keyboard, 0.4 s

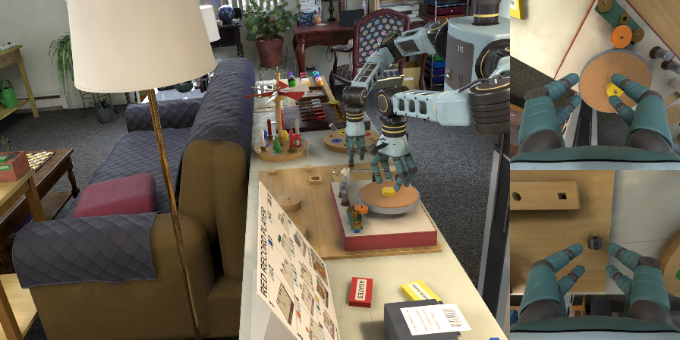R 302 711 1613, 1 100 0, 2 0 100, 32, tips 19 -24 131, 19 24 131, -19 24 131, -19 -24 131. L 313 591 1148, 0 100 0, -55 0 83, 44, tips 18 30 131, 19 -30 131, -19 -30 131, -19 30 131. Base. Camera 772, -4 42 91, 100 10 0

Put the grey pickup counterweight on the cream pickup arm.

R> d2 r1 x1 L> d2 r1
